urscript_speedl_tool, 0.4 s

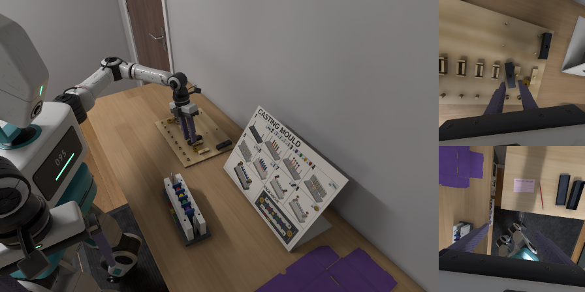R -268 509 206, 0 100 0, -85 0 -52, 128. L -128 774 918, 14 97 -19, 74 -22 -64, 35. Base. Camera 822, 0 67 75, 100 0 0

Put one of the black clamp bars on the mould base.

speedl(in_tool([0.000, 0.000, 0.000, 0.00, 0.00, 0.00]), a=5) # right
rq_move(0) # right
speedl(in_tool([0.001, -0.002, 0.030, 0.00, -0.02, 0.00]), a=5) # left
rq_move(255) # left
set_base([0.000, 0.000, 0.000])
